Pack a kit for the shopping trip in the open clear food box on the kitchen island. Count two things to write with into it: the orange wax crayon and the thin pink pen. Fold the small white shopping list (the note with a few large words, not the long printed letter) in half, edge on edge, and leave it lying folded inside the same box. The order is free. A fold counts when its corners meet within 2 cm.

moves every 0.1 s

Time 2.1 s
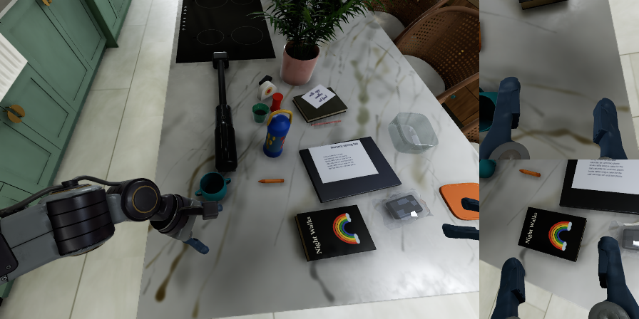C561 R601595272458579544580510559072e578527226 L486613270555584495470513405072e415542232

R500500500500500500470 L500500500500500500470
R499501501500499500500 L503501500500499500500
R497504502500496501500 L508503501499497499500
R494508505501492502500 L517507501499493498500
R490512507502488503500e515506501 L526511503499488497500
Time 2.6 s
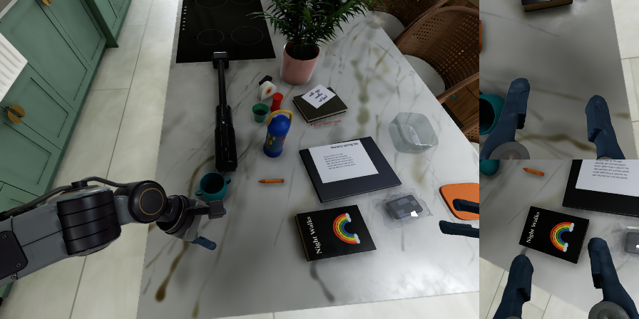C561 R600597273455579542577510563051e580528227 L490614270556583496475513404052e416542234

R487515509502485504500e518509503 L534514503498485496500
R485517510502482504500e520512507 L540516504498482496500
R485518511502481504500e521515510 L543517504498481495500
R485519511503480504500e522516509 L543518504498480495500
R485519510503480505500e523517509 L543518503498480494500
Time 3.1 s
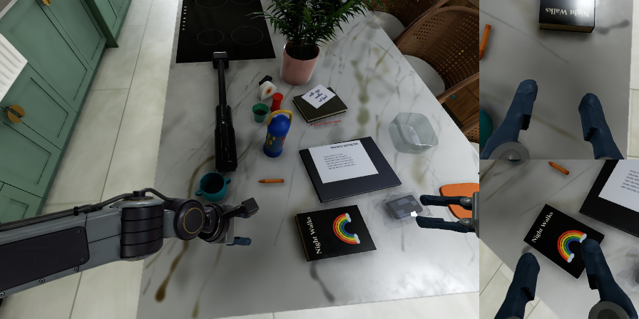C561 R594604277440574530556512582042e588533229 L507621272560580509502510401042e425545243

R485518510503480505500e521519512 L543518503498480495500
R486518510502481505500e520521513 L543517504498480495500
R486518510502481504500e520522511 L543518504498480495500
R486518510503481504500 L543518504498480494500
R486517509503480505500 L543518504498480494500
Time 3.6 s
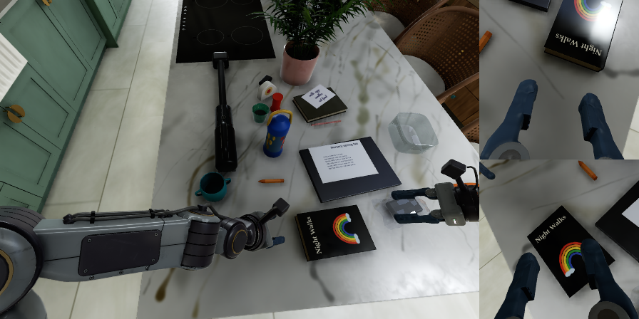C561 R587612282429569513529512595042e597542234 L525629274560576524531505405042e442550251

R486517509503480505500 L542517504498481495500
R486517510502480505500e516530513 L540516504498482495500
R486518510502481504500e515529512 L533514503498485496500
R487518510502481504500e513532513 L525510502499488497500
R487518510503481505500 L515506501
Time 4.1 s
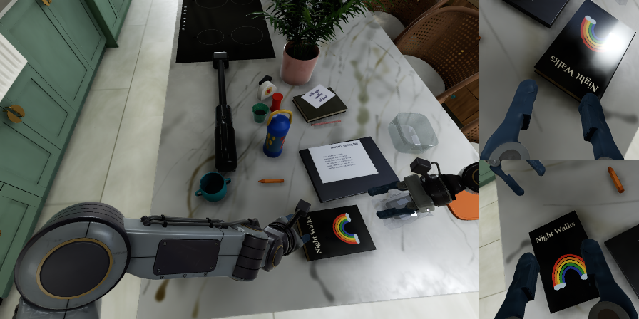C561 R581620286423564493499510599042e603554240 L539635275558574535551500414042e459557254

R487518510503480505500 L508503501500496499500
R487518510503480505500
R486518510503481504500
R486518510503481504500
R486518511503481505500
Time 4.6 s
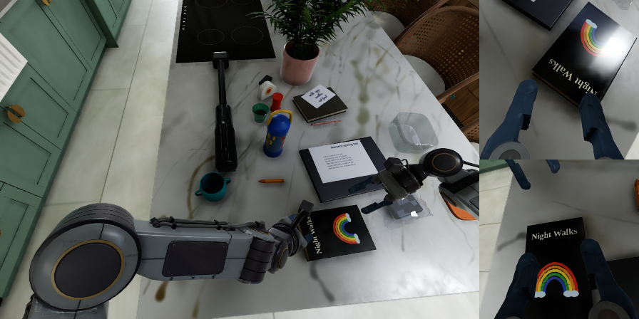C561 R576628290425559472469506595042e605570248 L541635275558573536553500415042e461558254

R487518511503481505500
R488518510502482505500
R489515508502485504500
R491512506502489503500
R494507504
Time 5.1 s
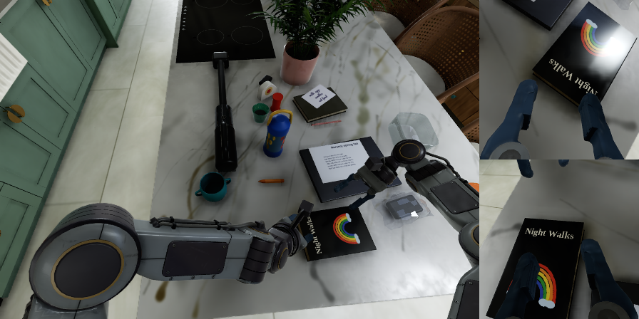C561 R572634294429556458449501586042e601583254 L541635275558573536553500415042e461558254

R497504502501497501500
hold
hold
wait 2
B503497501
B508493501
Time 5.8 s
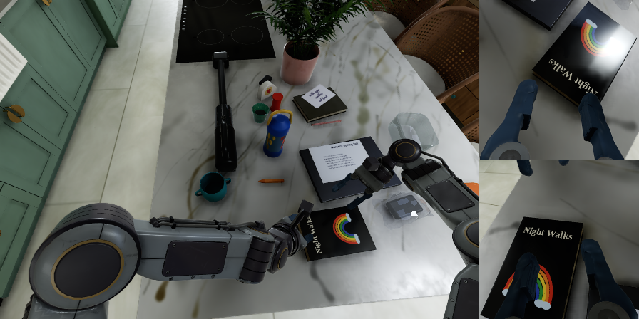C561 R571635294429555456447499585042e600584256 L541635275558573536553500415042e462558254

B515488502
R501499502 B521483503
B526478505
B530474506
B535470506
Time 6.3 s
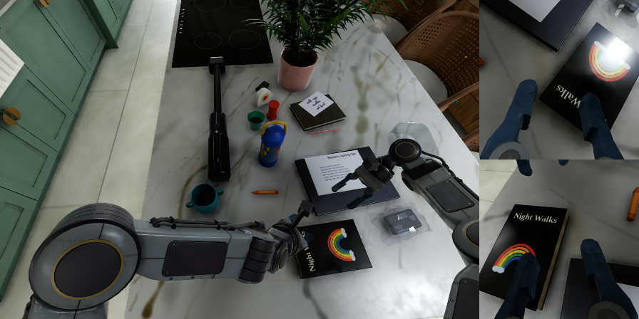C560 R570638299429556456447499585042e599587260 L540638280558573536553500415042e460561259

B540466506
B544462507
B548460508
B551458509
B553456509
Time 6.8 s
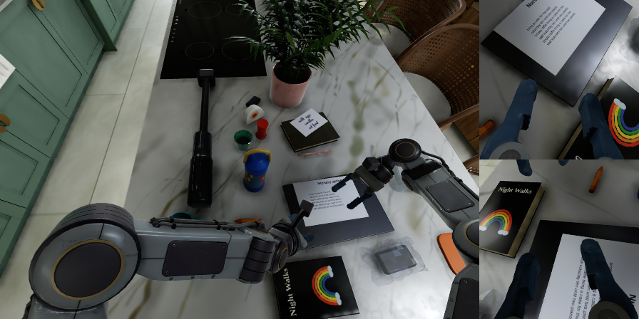C559 R578637304430556455445499584042e608586266 L548637285557573537555500416042e469560262

B554454510
B555452510
B557452510
B557452509
B556453509
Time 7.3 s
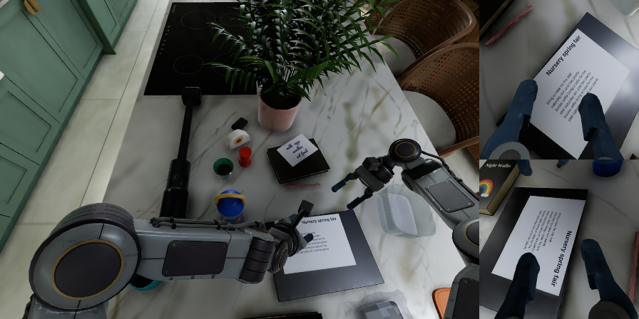C561 R576634296429556457448499585042e604584257 L545635278558573535552500415042e466557257

B555454509
B553455509
B551457509
B548460509
B544463508
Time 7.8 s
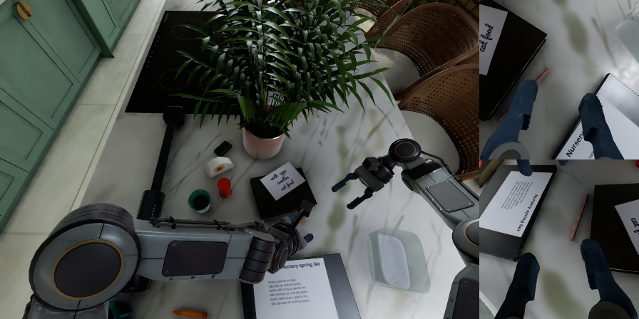C560 R572637296430556456447499585042e603587260 L542638277558573536553500416042e464560258

B540466507
B536469506
B531473505
B526478504
B521482504
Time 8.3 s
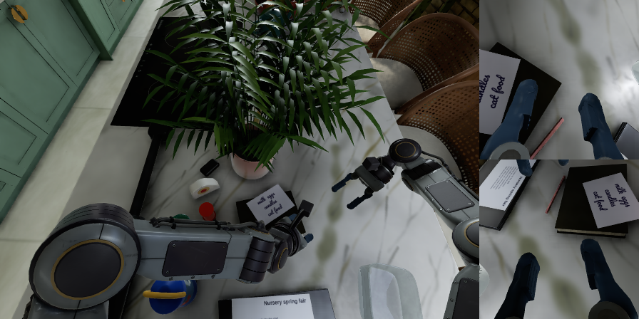C560 R572637298430556456446499584042e602586259 L542637279558573537554500416042e463560257

B516487503
B510492502
hold
hold
hold
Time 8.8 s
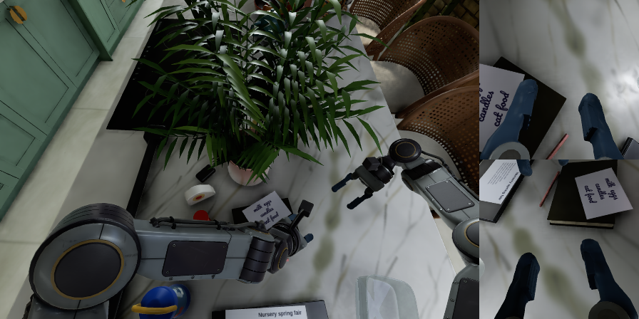C560 R570637297430556456447499585042e600586258 L540638278558573536554500416042e461560256

hold
hold
hold
hold
R493502501 L494502501
R484504502 L486504503
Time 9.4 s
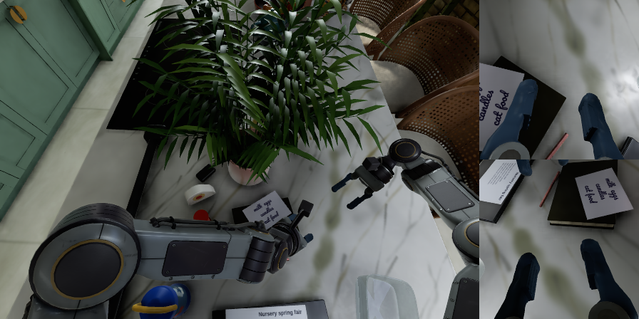C560 R570637297430556456447499585042e600586258 L540638278558573536554500416042e461560256

R468508504 L472508506
R456512506 L461512510
R445514507 L451515512
R440516508 L446517513
R440516508 L446516512
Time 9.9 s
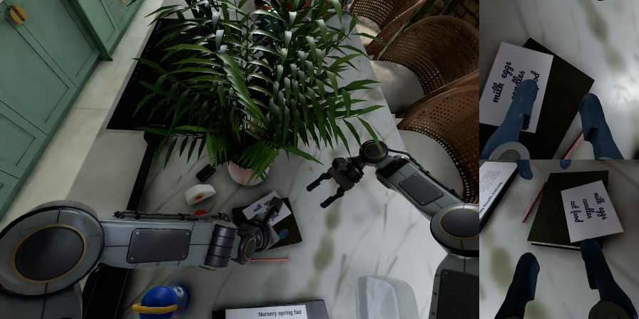C560 R552642300430556456446499584042e591586264 L524643282558573537554500416042e447561259

R444515508 L450515511
R455512506 L460512509
R468509504500501499500 L472509507
R482505502 L485505504
L493503502
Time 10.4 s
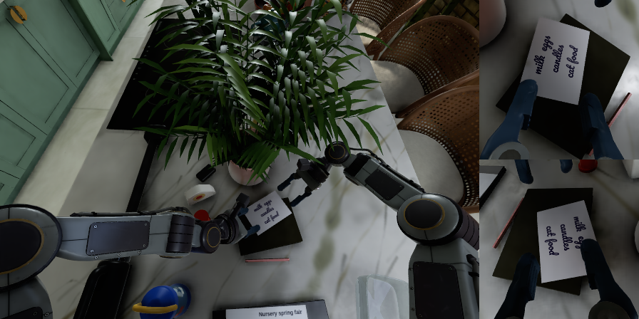C560 R534647302430556456447500585042e582587269 L508647286558573536554500416042e433564258

R498500501
L500500500
hold
hold
R499507498 L503504500
R498515495 L507510501
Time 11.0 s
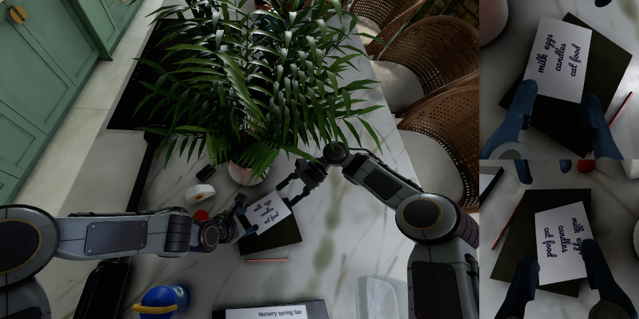C560 R533647302430556456447500585042e581587269 L507648286558573536554500416042e433565258

R497525491 L512518502
R497530489e493518502 L516524504
R497529490e493519500 L516526503
R498523493e495516499 L514524502
R499517497500500501500e498513500 L509519502
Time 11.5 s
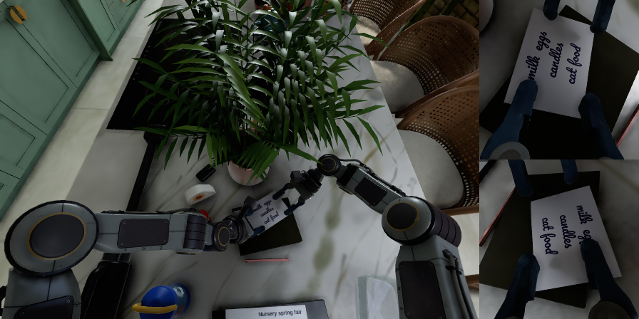C560 R532658298430556456447500585042e579594270 L513656287558573536553500415042e439572262

R500514499 L505515501
R500509500 L502512501
L500510500
L500507499
hold
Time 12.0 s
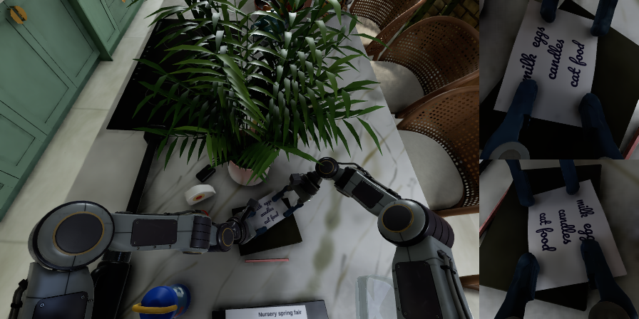C560 R532661298429555455447500585042e579597269 L515661287558573537554500416042e441576263

hold
R500504496 L502504497
R500502493 L505503495
R500502489 L509502493
R500502486 L513502492
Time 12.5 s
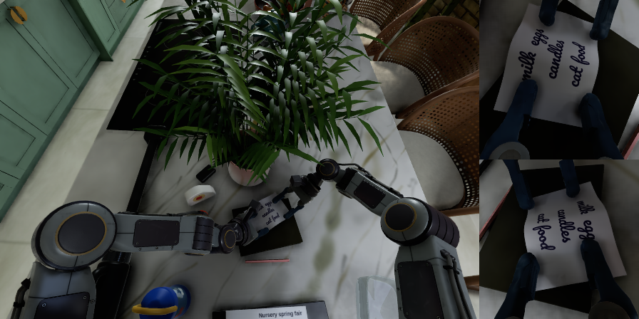C560 R532661296429555456447500585042e579595269 L516661286558573537554500416042e442576263

R499502485 L514502493
R496502486 L514502496
R494502487 L515502498
R493502487 L515502499
R492502488 L514502499500501500500
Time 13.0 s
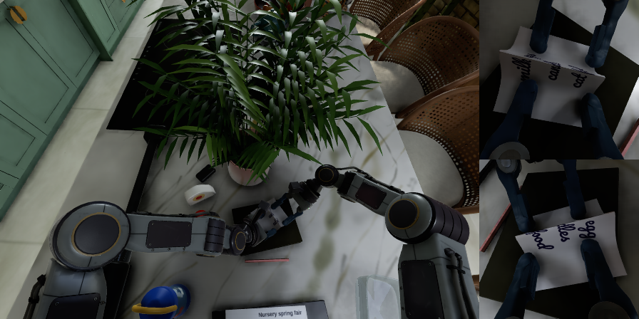C560 R530661291430555456447500585042e578589270 L522661286558573537554500416042e447577263

R492502488 L513502498
R492502488 L507501497
R493502489 L501498496
R496500493 L496496495
R501498497 L493492495
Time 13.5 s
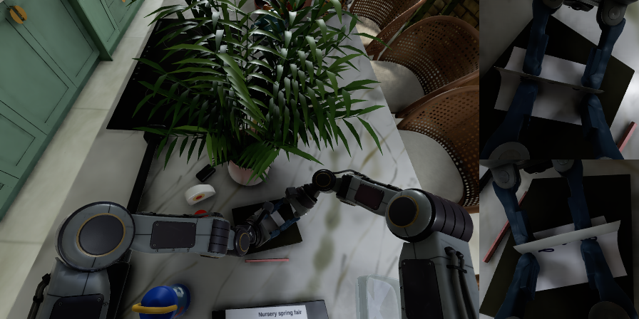C560 R528661288429555456447500585042e577586270 L524660285558573536553500415042e449577263

R505495502 L488486494
R508491505 L484480494
R511486510 L480475493
R514480513 L478472492
R518475517 L481475493
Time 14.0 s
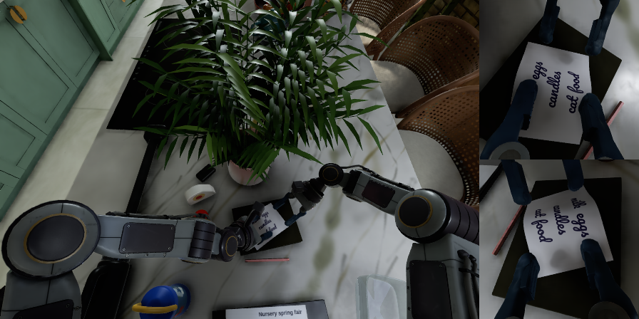C560 R532655291429555456447500585042e579584270 L516651282558573537553500415042e441569261

R519472518 L485481495
R517476516 L492490497
R513482512
R508490507
hold
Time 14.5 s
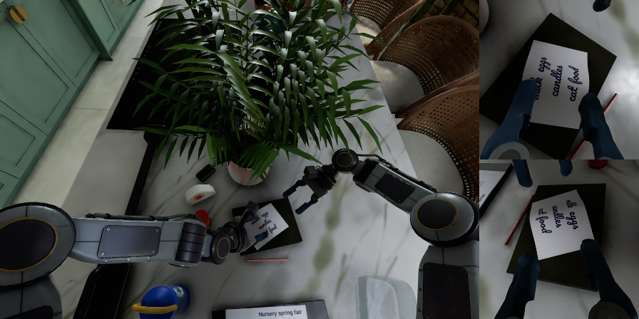C560 R538647297429556456447500585042e584583267 L513647281558573536553500415042e437565259

L500500500
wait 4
R499500499
hold
R499500500
hold
hold
hold
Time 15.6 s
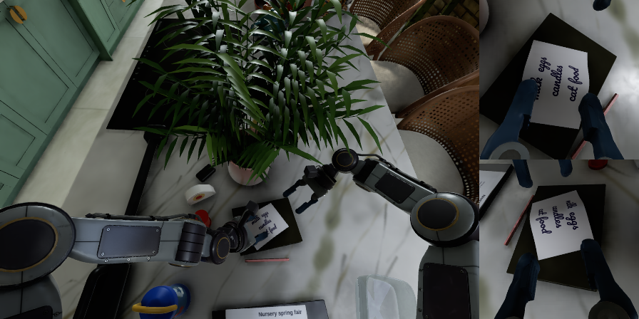C560 R538647297429555456447500585042e585583267 L513647281558573536553500415042e437565259

R500501495502497499530 L499498493499500502500
R500502490504495499500 L498496486498499504500
R501502482507491498500 L497493477497499505500
R503503476510489498500 L496492472496499506500
R503503472513486497500e468464503 L496491469495500507500
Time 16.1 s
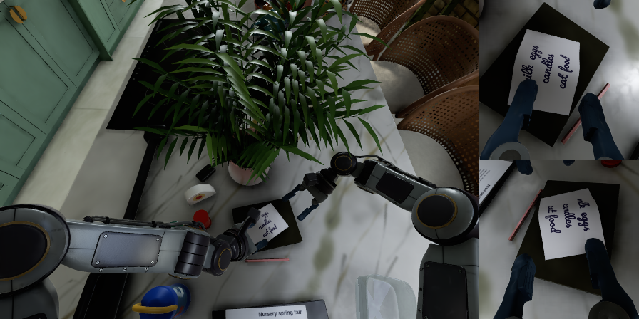C560 R538648292434560454440495580054e581577268 L512645274554577535554500416042e439560258

R503503470515484497500 L495491468495499507500
R502503471516483497500 L495491468495499507500
R502503472516482496500 L495490468495499507500
R500503475516482496500 L495491467495500508500
R499503478516482496500 L495491467495499508500
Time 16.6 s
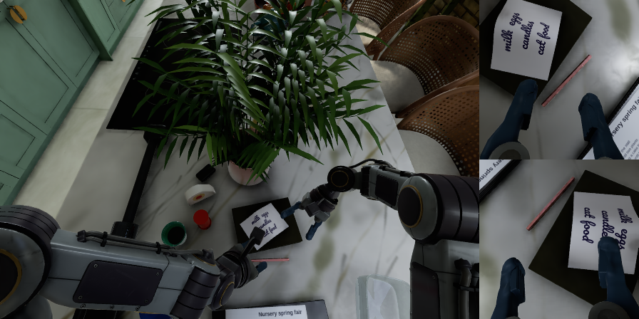C560 R539649279448573455422482560072e563562268 L510641261545584529555500416042e445551253

R498503481516482496500 L495491467495499508500
R497503483515482496500 L496491468495499507500
R495502486515482496500 L496492472496499506500
R493502489515482496500e466483484 L496493477497500505500
R492502492516482496500e475481482 L497496485498500504500
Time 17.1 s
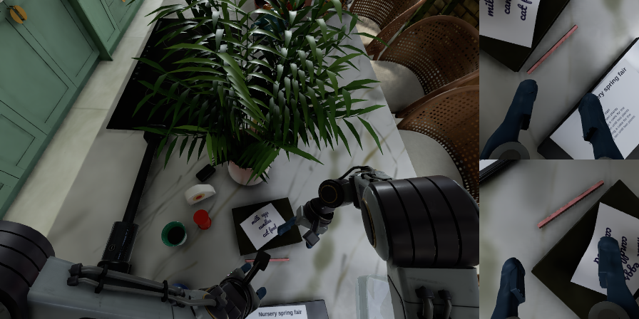C560 R537650273464585462409475532072e545554262 L508637248536590525556500417042e451543246

R491502494516482496500e482480481 L499498493
R490501497516482496500e486482481
R489501499516482496500e488483482
R488501500516482497500e490484483
R488501500516482497500e492485484
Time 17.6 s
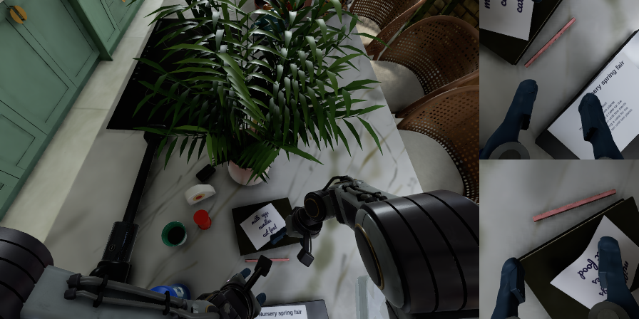C560 R532651271477594476403476501072e539546255 L508637246535591524556500417042e452542245

R488501501516483497500e494487485
R487501503516483496500e496489487
R487503507516483496500e498492490
R486504511516482496500e499496495
R486507516516482497500e500500500
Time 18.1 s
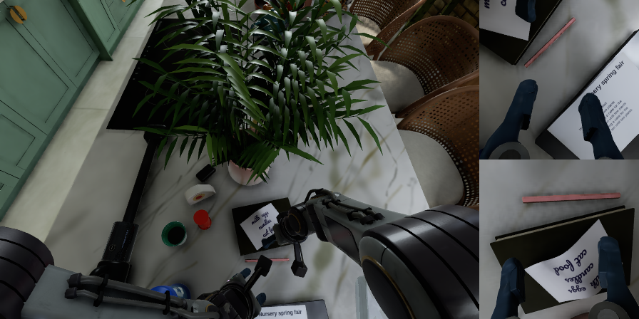C560 R527652273486599494406485471072e537542250 L508637246535591524556500417042e452542245

R485509519516483497500e500504505
R486510520515484497500e499507507
R487509520514485497500e498508507
R490507516511488498500e499508506
R492505512508492499500e499506505
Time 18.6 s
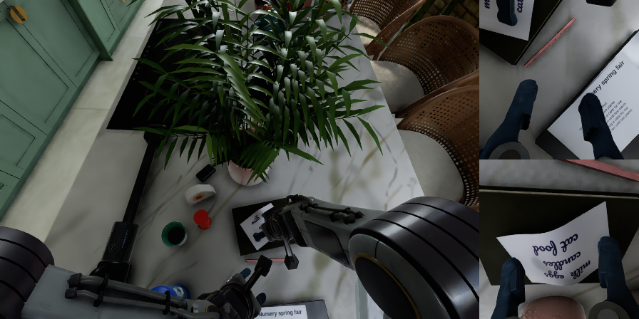C560 R521656281489599512415497447072e537545252 L508637246535591524556500417042e452542245

R495503507505495499500e500503503
Re500502502
hold
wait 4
R501500500
hold
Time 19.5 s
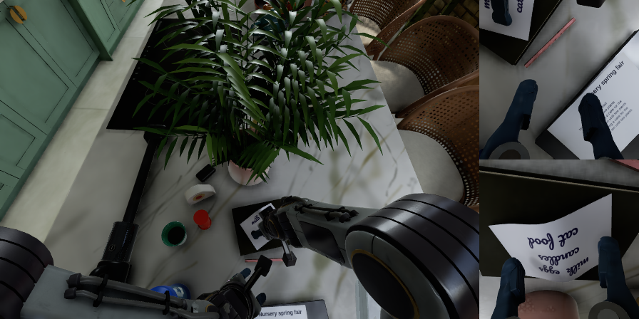C560 R520656283490598516417500444072e537546253 L508637246535591524556500417042e452542245

hold
hold
R499504502
R498509503e503508508
R498513503e504511512
R499514502e506512513
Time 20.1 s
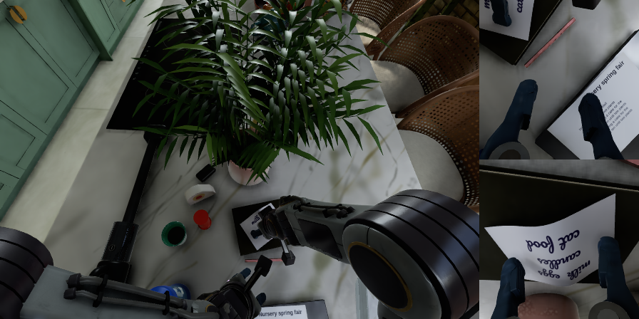C560 R520658284490598516417500444072e537548255 L508637246535591524556500417042e452542245

R499514501e505512512
R500513501500500500488e505511510
R500508500e504507507
R501504499500501500490e503503503
R501503498e500502501
